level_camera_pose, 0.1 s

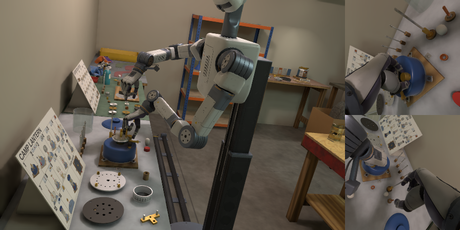R -156 475 1536, 0 100 0, -60 0 -80, 27, tips 15 18 124, 15 77 126, 6 44 74, -10 40 66, -22 39 60. L -121 618 1363, 2 93 -36, 100 -1 2, 12, tips 16 -28 124, 15 -65 126, 6 -44 74, -10 -40 66, -22 -39 59. Base. Camera 1538, 5 33 94, 99 -15 0
R461619634500600500440500420027t500500500i500500500m500500500r500500500l500500500 L470655591502593464600499502012t500500500i500500500m500500500r500500500l500500500 B500500500

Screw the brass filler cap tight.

R461619634500600500440500420028i500500499m500500499 L470655591499593464600499496000t501482494i503520493m500500497r500500497l501500498
